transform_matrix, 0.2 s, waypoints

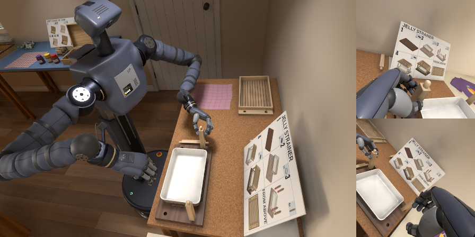R 441 -351 310, 0 0 -100, 82 57 0, 34, tips 15 22 124, 21 72 125, 4 71 125, -12 72 122, -28 74 109. L 467 15 143, 29 -83 -48, -95 -32 -2, 17, tips 14 -32 124, 21 -64 125, 4 -64 125, -13 -59 122, -27 -61 109. Base. Camera 822 -583 917, -45 57 -68, 86 49 -16
right matrix: -0.565 0.825 0.000 0.441 0.825 0.565 -0.002 -0.351 -0.001 -0.001 -1.000 0.310; gripper: 0.034; thumb: 0.015 0.022 0.124; index: 0.021 0.072 0.125; middle: 0.004 0.071 0.125; ring: -0.012 0.072 0.122; little: -0.028 0.074 0.109
left matrix: 0.137 -0.946 0.294 0.467 -0.458 -0.324 -0.828 0.015 0.878 -0.021 -0.478 0.143; gripper: 0.017; thumb: 0.014 -0.032 0.124; index: 0.021 -0.064 0.125; middle: 0.004 -0.064 0.125; ring: -0.013 -0.059 0.122; little: -0.027 -0.061 0.109
base: 0.000 0.000 0.000

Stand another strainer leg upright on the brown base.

left matrix: 0.132 -0.941 0.310 0.468 -0.466 -0.335 -0.819 0.015 0.875 -0.037 -0.483 0.135; gripper: 0.002; thumb: 0.015 -0.050 0.118; index: 0.020 -0.052 0.121; middle: 0.004 -0.059 0.123; ring: -0.013 -0.056 0.120
